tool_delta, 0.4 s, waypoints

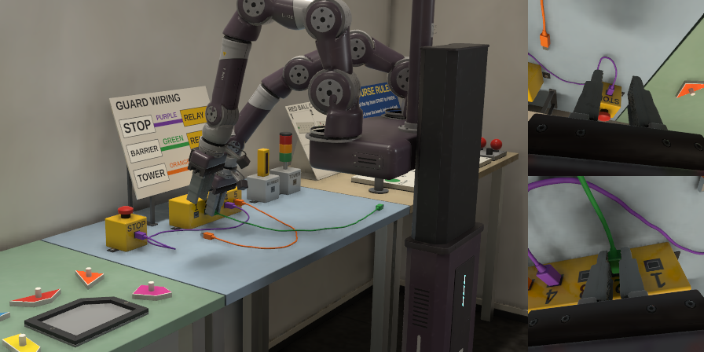R -146 592 2096, -26 95 19, -60 -1 -80, 15. L -163 471 1800, -29 95 14, -46 -1 -89, 34. Base. Camera 640, 0 23 97, 100 -1 0

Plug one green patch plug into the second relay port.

R489500503500498500485 L500500500500500500500 B500500500
